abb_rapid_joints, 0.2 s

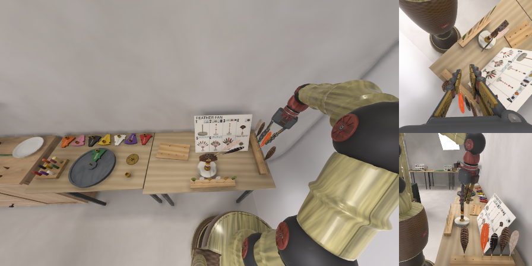R joints 15 9 21 90 12 75 9, 526 -75 346, -19 26 -95, 49 86 14, 22. Torso joints 254. Base. Camera 52 203 939, 61 11 -79, 17 -98 0
MoveAbsJ [15.1,8.9,21.0,89.6,11.9,75.4,8.6], vmax, fine, tool0;
g_MoveTo 22.0;
Set_torso [253.8];
Set_base [0.0,0.0,0.0];

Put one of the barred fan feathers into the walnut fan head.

MoveAbsJ [15.3,8.3,21.8,89.9,8.2,71.5,0.3], vmax, fine, tool0;
